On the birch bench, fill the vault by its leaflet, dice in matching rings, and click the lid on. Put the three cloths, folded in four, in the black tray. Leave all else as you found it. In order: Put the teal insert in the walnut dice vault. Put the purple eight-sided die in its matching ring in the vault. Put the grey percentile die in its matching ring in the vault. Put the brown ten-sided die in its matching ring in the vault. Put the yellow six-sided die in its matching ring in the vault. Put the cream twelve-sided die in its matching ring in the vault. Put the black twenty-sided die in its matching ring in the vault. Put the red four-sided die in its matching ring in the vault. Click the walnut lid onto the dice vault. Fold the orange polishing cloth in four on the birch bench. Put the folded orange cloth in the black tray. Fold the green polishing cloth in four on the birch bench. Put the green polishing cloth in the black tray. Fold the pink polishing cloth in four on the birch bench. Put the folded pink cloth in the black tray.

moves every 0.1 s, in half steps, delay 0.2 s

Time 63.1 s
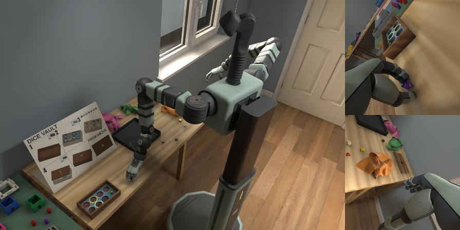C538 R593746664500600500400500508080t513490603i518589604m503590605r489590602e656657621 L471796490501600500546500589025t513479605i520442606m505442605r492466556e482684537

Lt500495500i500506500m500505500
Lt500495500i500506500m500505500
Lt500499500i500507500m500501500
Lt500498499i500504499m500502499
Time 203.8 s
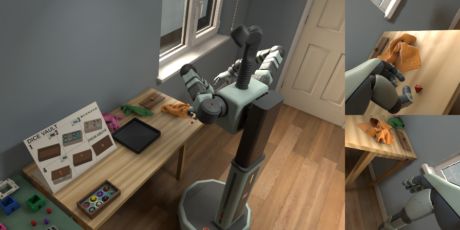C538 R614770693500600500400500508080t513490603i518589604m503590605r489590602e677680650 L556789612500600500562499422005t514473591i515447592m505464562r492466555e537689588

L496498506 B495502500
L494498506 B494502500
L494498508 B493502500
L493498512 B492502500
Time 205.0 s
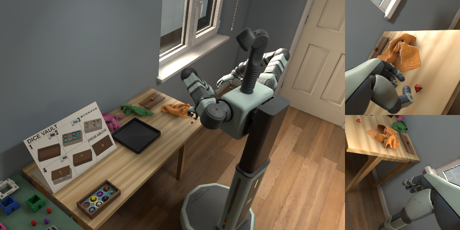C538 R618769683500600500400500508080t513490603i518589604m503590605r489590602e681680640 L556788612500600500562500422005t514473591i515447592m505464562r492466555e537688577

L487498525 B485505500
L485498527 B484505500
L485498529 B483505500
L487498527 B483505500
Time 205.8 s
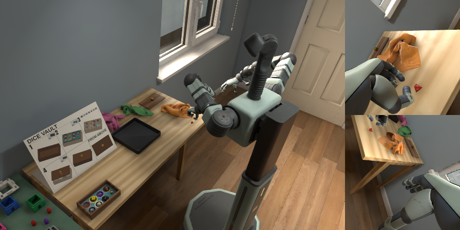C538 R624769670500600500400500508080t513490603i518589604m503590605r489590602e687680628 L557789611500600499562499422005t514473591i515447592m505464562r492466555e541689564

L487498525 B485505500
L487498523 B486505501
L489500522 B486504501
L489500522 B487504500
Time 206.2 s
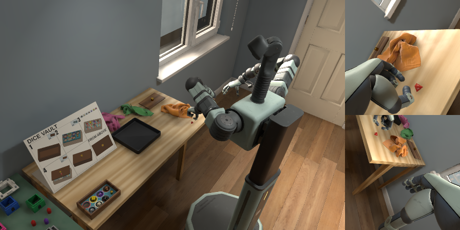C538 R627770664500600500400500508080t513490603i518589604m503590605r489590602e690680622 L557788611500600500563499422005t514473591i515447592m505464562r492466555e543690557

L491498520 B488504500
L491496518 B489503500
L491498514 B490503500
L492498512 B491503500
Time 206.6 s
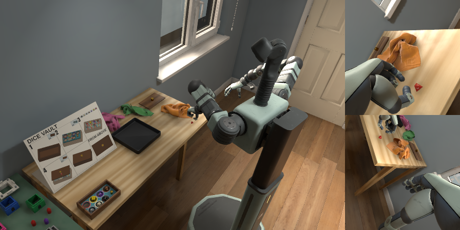C538 R629770659500600500400500508080t513490603i518589604m503590605r489590602e692680616 L557789611500600500562499422005t514473591i515447592m505464562r492466555e546692552

L492498510 B492503500
L494498508 B494502500
L496500506 B495501500
L496500504 B496501500
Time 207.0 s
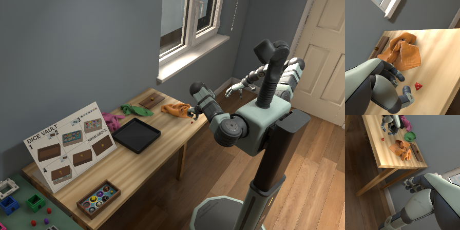C538 R631770655500600500400500508080t513490603i518589604m503590605r489590602e694680613 L557788611500600500562499422005t514473591i515447592m505464562r492466555e548692549

L498498502
hold
hold
hold
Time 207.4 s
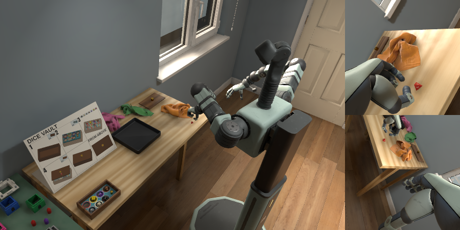C538 R631770654500600500400500508080t513490603i518589604m503590605r489590602e695680611 L557788611500600500562500422005t514473591i515447592m505464562r492466555e549693548

Lt500501501i500499502m500500501
Lt500507507i499492508m499499509
Lt500518513i500479513m499490527
Lt501530512i503470510m498465539
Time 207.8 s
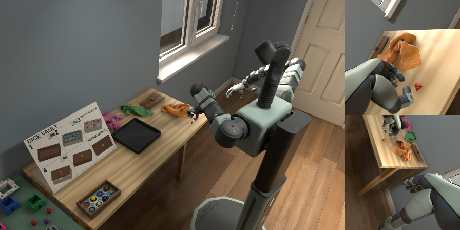C538 R631770654500600500400500508080t513490603i518589604m503590605r489590602e695680611 L557789611500600500562500422007t514474591i515446594m505464563r492466555e549693548

Lt500528506i504476504m500454533
Lt498519500i505488499m501461514
Lt498509498i503495499m502476502
Li502497499m501489499
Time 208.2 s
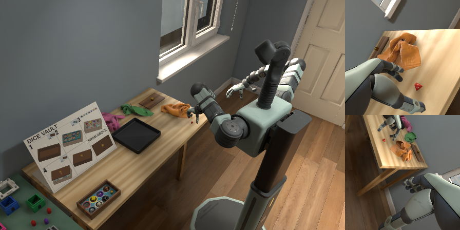C538 R631770654500600500400500508080t513490603i518589604m503590605r489590602e695680611 L557789611500600500562500422072t515505605i517414605m504427606r492466555e549693548

hold
Lt500497501i500503500m500506500
L500500498500502500500t500493501i500507500m500511500e496506498
L500502498500504500500t500490501i500509500m500512500e492512498
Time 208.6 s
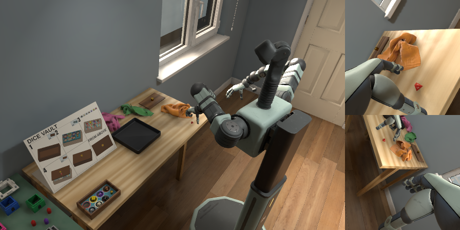C538 R631770654500600500400500508080t513490603i518589604m503590605r489590602e695680611 L557788611500600500563500422081t513511603i520412605m505411605r492466555e549693548

L500502498500504500500t499489500i500508499m500510500e490512496
L502500498500504500500t499489500i500508500m500510500e492512498
L502500500500504500500t500489500i500509500m500511500
L500502500500504500500t500489500i500510500m500511500
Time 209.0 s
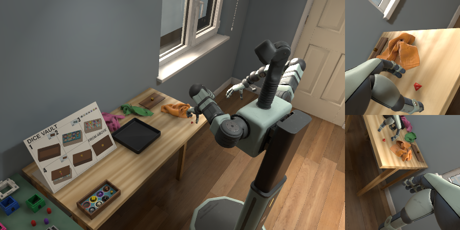C538 R631770654500600500400500508080t513490603i518589604m503590605r489590602e695680611 L557789611500600499561499420061t513499605i519424605m505425605r492466555e548694547

L500500498502504500500t500489500i500511500m500511500
L500500498502504500500t500490500i500510500m500505500
L500500498500504500500t500497500i500505500m500504500
L500502498500504500500t500497500i500503500
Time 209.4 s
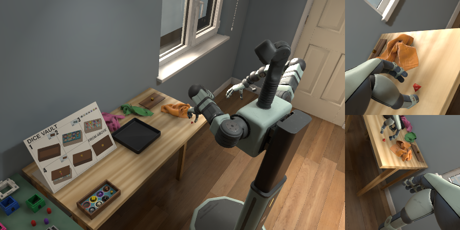C538 R631770654500600500400500508080t513490603i518589604m503590605r489590602e695680611 L557789611500600500558500419035t512486605i519436606m505439605r492466555e547695547

L502502498i500502500
L502500498500504500500t500494499i500504499m500504499r500500499
L502500500500504500500t500498500i501500500m500500499r500500501
L500502500500504500500m500499500
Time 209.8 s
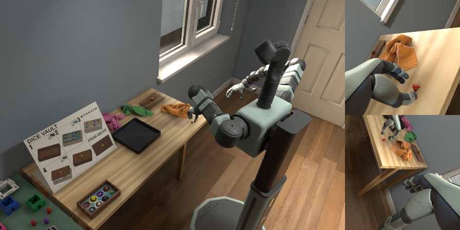C538 R631770654500600500400500508080t513490603i518589604m503590605r489590602e695680611 L557790612500600500556500417028t513482605i519441606m505441605r492466555e546695547

hold
L500504498500502500500
L500504498
L500506496502502500500
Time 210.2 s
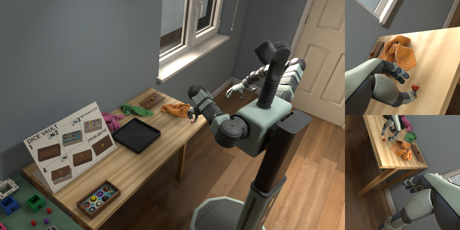C538 R631770654500600500400500508080t513490603i518589604m503590605r489590602e695680611 L557791612500600500554500416026t512480605i520441606m505441605r492466556e546695547

L500508496
L500510496
L500510498
L500508498
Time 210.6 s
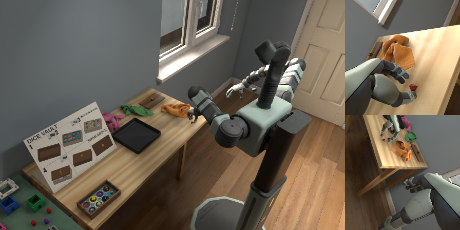C538 R631770654500600500400500508080t513490603i518589604m503590605r489590602e695680611 L557793612500600500553500415026t512480605i520441606m505441605r492466556e546696547

L502504498
L502502498
L500504496
L500504496
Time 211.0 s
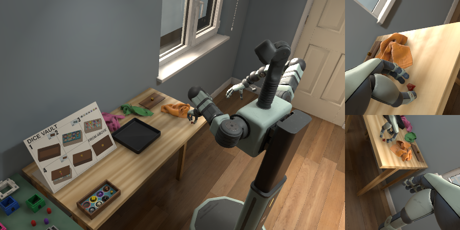C538 R631770654500600500400500508080t513490603i518589604m503590605r489590602e695680611 L557794612500600500553500415026t512480605i520441606m505441605r492466556e547698547

L500502498
L500502498
L500504498
hold
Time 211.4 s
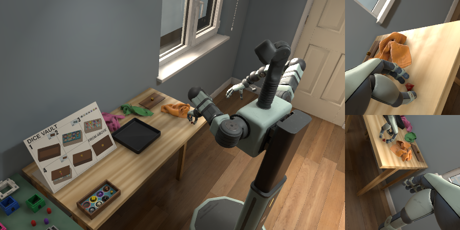C538 R631770654500600500400500508080t513490603i518589604m503590605r489590602e695680611 L557795612500600500553500415026t512480605i520441606m505441605r492466556e547698547

L500502496
L500504496
L500498498
L500498496
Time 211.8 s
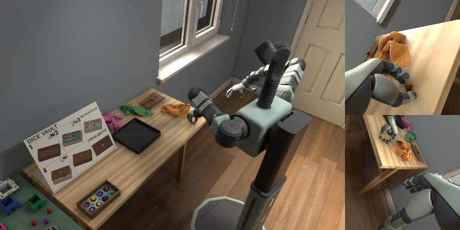C538 R631770654500600500400500508080t513490603i518589604m503590605r489590602e695680611 L557796612500600500553500415026t512480605i520441606m505441605r492466556e547699547

hold
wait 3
L500496498t500499500i500502500m500501500
Lt500495500i500505500m500504500
L500496498i499506500m500505500
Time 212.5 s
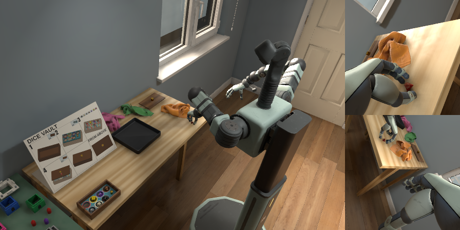C538 R631770654500600500400500508080t513490603i518589604m503590605r489590602e695680611 L557796612500600500553500415026t513480605i520441606m505441605r492466556e547699547

Lt500495500i499506500m500505500
Lt500495500i500506500m500505500
Lt500495500i500506500m500505500
Lt500495500i500506500m500505500
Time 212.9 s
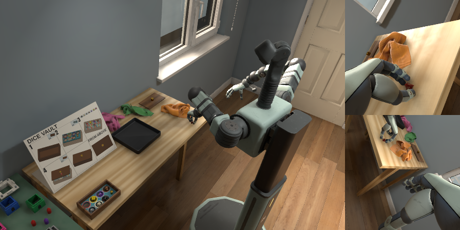C538 R631770654500600500400500508080t513490603i518589604m503590605r489590602e695680611 L557796612500600500553500415016t513475605i520447606m505446605r492466556e547699547

Lt500495500i500506500m500505500
Lt500495500i500506500m500505500
Lt500495500m500505500
Lt500497500m500501500
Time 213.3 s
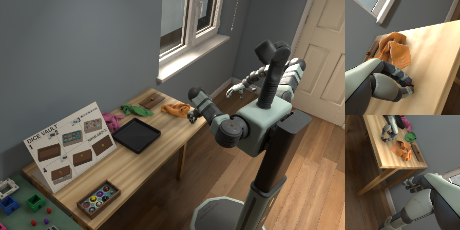C538 R631770654500600500400500508080t513490603i518589604m503590605r489590602e695680611 L557795612500600500553500415004t513469605i520454606m505452605r492466556e547699547

Lt500498499i499502499m500501499r500500499
L498500494r500500498
L489500486500496500500
L479498479500492500500i501499500
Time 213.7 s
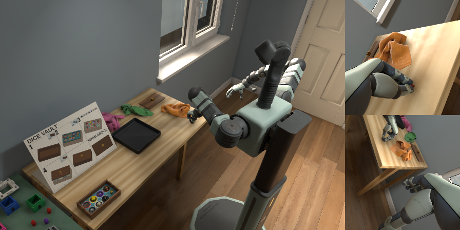C538 R631770654500600500400500508080t513490603i518589604m503590605r489590602e695680611 L557795612500600500553500415000t513468605i520458605m505454606r492466556e547699547

L467498469500488500500
L458498460500486500500
L454500456500484500500
L456500456500484500500
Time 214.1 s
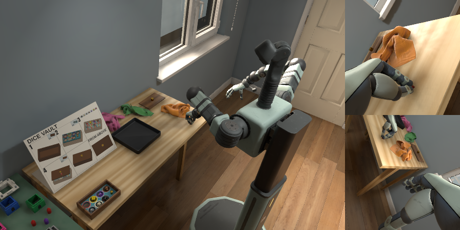C538 R631770654500600500400500508080t513490603i518589604m503590605r489590602e695680611 L553795608500600500557500418000t512468605i519460605m505454605r492466554e544698546

L456498456500484500500
L454498458500484500500
L456498458500484500500
L458500456498486500500
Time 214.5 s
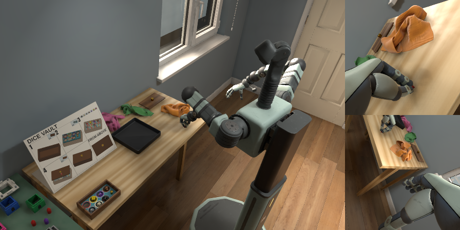C538 R631770654500600500400500508080t513490603i518589604m503590605r489590602e695680611 L544795599500600500567500425000t512468605i520460605m505454605r492466554e537696542

L462500451498490500500
L464498449500492500500
L464498449e463494465
L464500449500496500500
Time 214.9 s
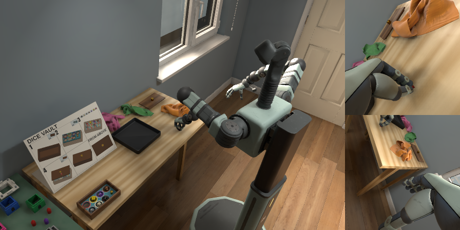C538 R631770654500600500400500508080t513490603i518589604m503590605r489590602e695680611 L535795591500600499574500432000t512468605i520461605m505454605r492466554e531694537

L466500447t501497499i500499500m500502499r500500499
L466500447500498500500
L466500449500498500500
L466500447500496500500m500501500
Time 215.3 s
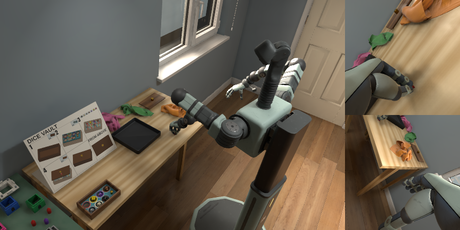C538 R631770654500600500400500508080t513490603i518589604m503590605r489590602e695680611 L527795580500600499576500435000t512468605i519461604m505454605r492466554e524692530

L466500447500496500500
L466500447
L466500447500498500500
L466500447500496500500
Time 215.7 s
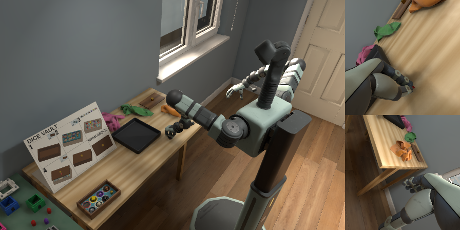C538 R631770654500600500400500508080t513490603i518589604m503590605r489590602e695680611 L520795570500600500577500437000t512468604i519462604m505454605r492466553e518690522

L466500449500496500500e474496451
L466500449
L466500447500496500500
L466498447
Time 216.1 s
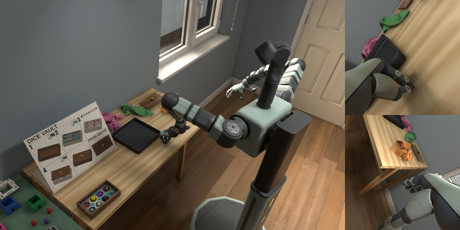C538 R631770654500600500400500508080t513490603i518589604m503590605r489590602e695680611 L513795559500600499579500438000t512468604i519462604m505454606r492466553e512688512

L466498449500496500500
L466500449t500497500i501497501m500502499
L466500447500498500500
L466500447500498500500
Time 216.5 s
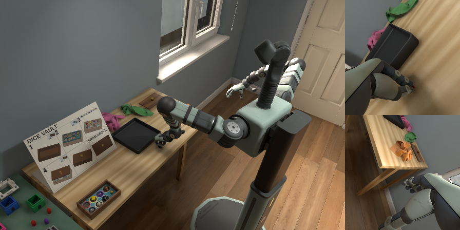C538 R631770654500600500400500508080t513490603i518589604m503590605r489590602e695680611 L505795548500600499580500440000t512467604i519462604m505454606r492466553e508686502

L466500447500496500500e490500438
L468500445
L470500445
L472500445
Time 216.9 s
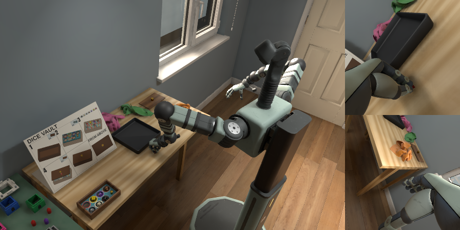C538 R631770654500600500400500508080t513490603i518589604m503590605r489590602e695680611 L498795538500600499581500442000t512467605i519461604m505454605r492466553e506685489

L472500445
L472500445
L474502445t501498499i500499500
L474502443
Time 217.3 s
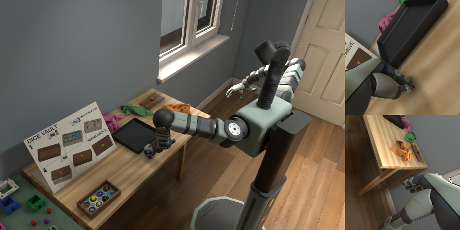C538 R631769654500600500400500508080t513490603i518589604m503590605r489590602e695680611 L492795527500600499582500442000t512467605i519461605m505454605r492466553e505685476

L474500443
L472500443e512504443
L472500445
L474500445500498498500
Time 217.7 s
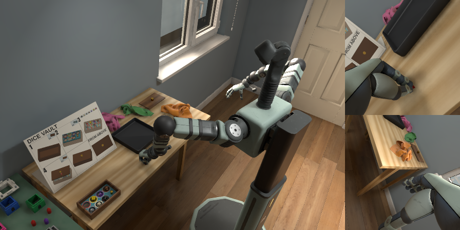C538 R631769654500600500400500508080t513490603i518589604m503590605r489590602e695680611 L486795515500600499581500442000t512467605i519462604m505455605r492466553e507685465

L474500443
L474500445500500500500
L472500445
L474500443
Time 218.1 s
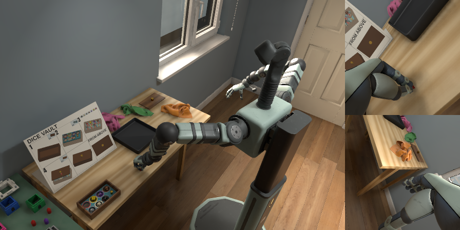C538 R631769654500600500400500508080t513490603i518589604m503590605r489590602e695680611 L480795504500600500582499443000t512467605i519462604m505455605r492466553e510685455

L476500443
L480500445
L490500450
L502500454
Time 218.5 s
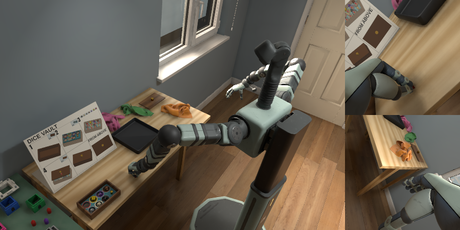C538 R631769654500600500400500508080t513490603i518589604m503590605r489590602e695680611 L474795493500600499582500442000t512467605i519462604m505455605r492466553e512684451

L513500465
L519500477i501497501
L516500487
hold
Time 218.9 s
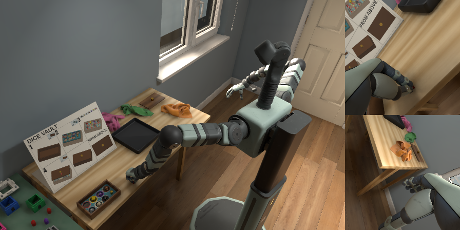C538 R631769654500600500400500508080t513490603i518589604m503590605r489590602e694680611 L474795483500600499582500442000t512467605i519462604m505455605r492466553e513682449

hold
hold
hold
L502500500500498500500
L502500498500494500500
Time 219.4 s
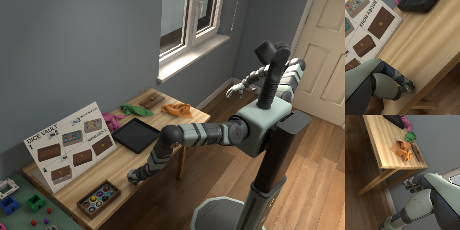C538 R631769654500600500400500508080t513490603i518589604m503590605r489590602e694680611 L475795482500600499582500442000t512467605i519462604m505454605r492466553e513682449

L504500496500488500500
L506500496502484500500e504502492
L508500496502484500500
L508500496500484500500
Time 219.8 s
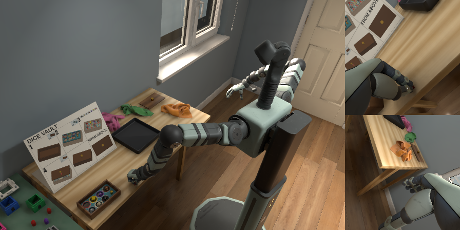C538 R631769654500600500400500508080t513490603i518589604m503590605r489590602e694680611 L476795482500600499584500446000t512467605i519462604m505454605r492466553e513682449

L506500496500484500500
L504500496500484500500
L506502496500484500500
L506502496500484500500
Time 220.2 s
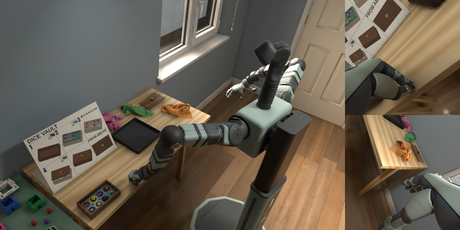C538 R631769654500600500400500508080t513490603i518589604m503590605r489590602e695680611 L477795481500600500590500457000t512467605i519462604m505454605r492466553e514682448

L506500496500486500500
L504500496500492500500
hold
hold
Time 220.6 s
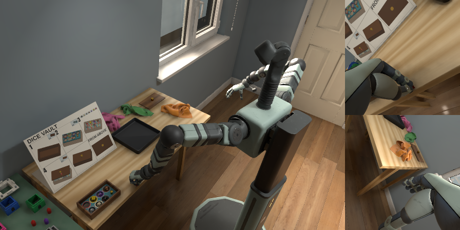C538 R631769654500600500400500508080t513490603i518589604m503590605r489590602e694680611 L478795481500600500594500467000t512467605i519462604m506454605r492466553e514681448

Li500499500m500501499
Lt500499500m500501500
Lt500501500i500499500m500499500
hold
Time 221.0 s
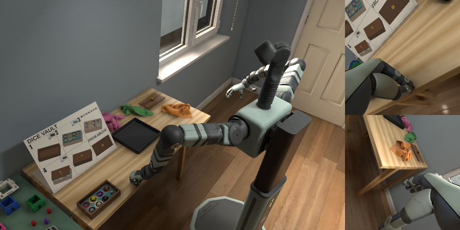C538 R631769654500600500400500508080t513490603i518589604m503590605r489590602e694680611 L478795480500600500595500468000t512467605i519462604m506454605r492466553e514681448

Lt501501500i501497501m500498500
Lt501501500
Lt501503500i501493502m500497500
Lt501507500i501486502m500494500r500500501
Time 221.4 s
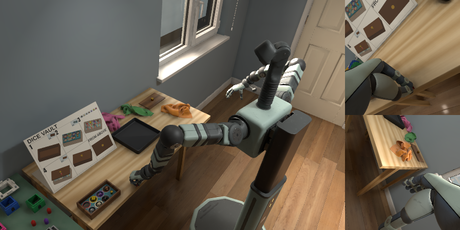C538 R631769654500600500400500508080t513490603i518589604m503590605r489590602e695680611 L478795480500600500595500468000t511469605i518463603m506453605r492466553e514681448

Lt500509500i501481501m500491500
Lt500510500i500484501m500490500r500500502
Lt500511500i500485500m500489500
Lt500509500i500490500m500491500
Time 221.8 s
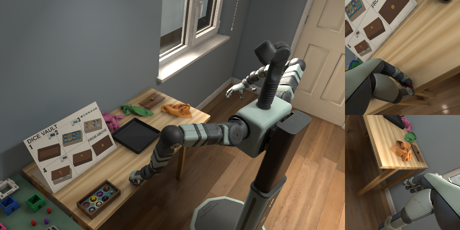C538 R631769654500600500400500508080t513490603i518589604m503590605r489590602e694680611 L478795480500600500595500468013t512475605i519452606m506447605r492466554e514682448

Lt500505500m500496500
hold
hold
hold
